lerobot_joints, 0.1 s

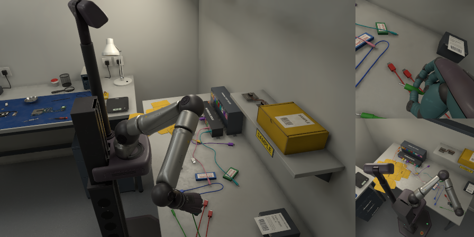R joints 28 60 -67 106 -94 -98 59, 282 -320 960, -2 33 -94, 100 4 0, 0, tips 18 36 105, 19 56 107, 7 45 63, -10 43 56, -22 42 51. Torso joints 726. Base. Camera 142 -1013 1819, 13 84 -53, 98 -17 -4
{"j1.pos": 27.5, "j2.pos": 60.3, "j3.pos": -66.7, "j4.pos": 106.0, "j5.pos": -94.3, "j6.pos": -97.6, "j7.pos": 59.3, "grip.pos": 0, "thumb_x.pos": 18.1, "thumb_y.pos": 35.5, "thumb_z.pos": 105.5, "index_x.pos": 18.8, "index_y.pos": 55.6, "index_z.pos": 107.3, "middle_x.pos": 6.8, "middle_y.pos": 44.6, "middle_z.pos": 62.8, "ring_x.pos": -10.0, "ring_y.pos": 43.3, "ring_z.pos": 55.8, "little_x.pos": -21.8, "little_y.pos": 41.9, "little_z.pos": 50.8, "t1.pos": 726.1, "forward.pos": 0.0, "left.pos": 0.0, "turn_left.pos": 0.0}

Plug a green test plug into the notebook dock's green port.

{"j1.pos": 25.9, "j2.pos": 52.3, "j3.pos": -72.4, "j4.pos": 104.3, "j5.pos": -98.3, "j6.pos": -98.7, "j7.pos": 69.9, "grip.pos": 0, "thumb_x.pos": 18.8, "thumb_y.pos": 41.1, "thumb_z.pos": 102.6, "index_x.pos": 19.8, "index_y.pos": 50.5, "index_z.pos": 104.5, "middle_x.pos": 6.8, "middle_y.pos": 44.4, "middle_z.pos": 62.6, "ring_x.pos": -10.2, "ring_y.pos": 43.6, "ring_z.pos": 55.6, "little_x.pos": -21.4, "little_y.pos": 41.9, "little_z.pos": 50.9, "t1.pos": 726.3, "forward.pos": 0.0, "left.pos": 0.0, "turn_left.pos": 0.0}
